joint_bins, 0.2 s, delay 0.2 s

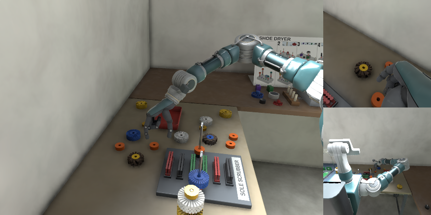R joints 108 51 -120 97 96 -31 39, 605 -122 68, -9 36 -93, 97 23 0, 44, tips 15 6 124, 15 87 126, 6 44 74, -10 40 66, -21 39 60. Torso joints 592. Base. Camera 501 574 538, 12 -88 -45, -99 -14 1

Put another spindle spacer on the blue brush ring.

125 128 130 124 132 127 121 116 128 128 128 128 128 128 128 128 128 128 128 128 128 128 128 128 128 128 128
